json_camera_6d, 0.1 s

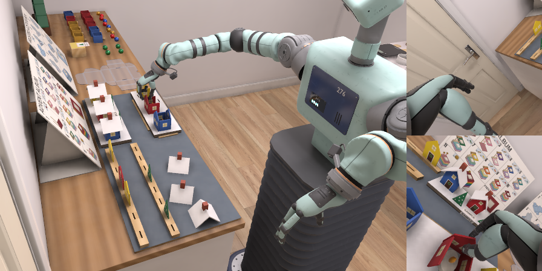R -228 -152 1433, -7 78 62, -96 11 -25, 7, tips 13 25 105, 13 53 106, 6 37 57. L 194 185 717, -8 79 60, 91 -20 37, 81, tips 13 10 103, 18 -89 104, 3 -90 105. Base. Camera 849, 8 -79 -60
{"right": {"position": [-0.228, -0.152, 1.433], "rotation": [0.259, 0.612, -0.747, -0.963, 0.106, -0.248], "gripper": 0.007, "thumb": [0.013, 0.025, 0.105], "index": [0.013, 0.053, 0.106], "middle": [0.006, 0.037, 0.057]}, "left": {"position": [0.194, 0.185, 0.717], "rotation": [-0.415, -0.575, 0.705, 0.906, -0.196, 0.374], "gripper": 0.081, "thumb": [0.013, 0.010, 0.103], "index": [0.018, -0.089, 0.104], "middle": [0.003, -0.090, 0.105]}, "base": [0.000, 0.000, 0.000]}

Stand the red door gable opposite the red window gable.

{"right": {"position": [-0.228, -0.152, 1.433], "rotation": [0.259, 0.612, -0.747, -0.963, 0.106, -0.248], "gripper": 0.007, "thumb": [0.013, 0.026, 0.105], "index": [0.013, 0.053, 0.106], "middle": [0.006, 0.038, 0.059]}, "left": {"position": [0.194, 0.185, 0.717], "rotation": [-0.415, -0.576, 0.704, 0.906, -0.196, 0.374], "gripper": 0.081, "thumb": [0.013, 0.010, 0.103], "index": [0.018, -0.089, 0.104], "middle": [0.003, -0.090, 0.105]}, "base": [0.000, 0.000, 0.000]}
